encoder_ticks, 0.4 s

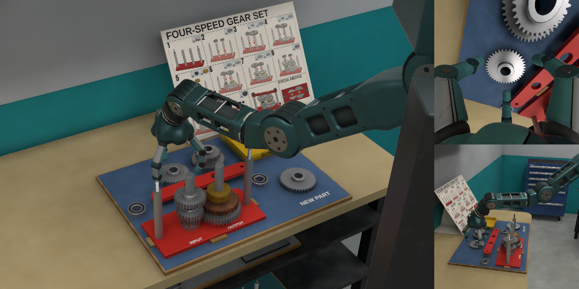R joints -52 44 46 -17 -53 -153, 467 446 43, 0 0 -100, -86 -50 0, 95, tips 0 -53 152, 50 29 152, -48 28 152. Torso joints 758. Base. Camera -778 336 989, 82 0 -58, 2 -100 2
1462,2547,2570,1856,1445,308,95,0,-53,152,50,29,152,-48,28,152,758,0,0,2048

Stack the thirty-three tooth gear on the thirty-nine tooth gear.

1418,2459,2926,1857,1171,281,83,0,-48,152,43,25,152,-44,25,152,758,0,0,2048
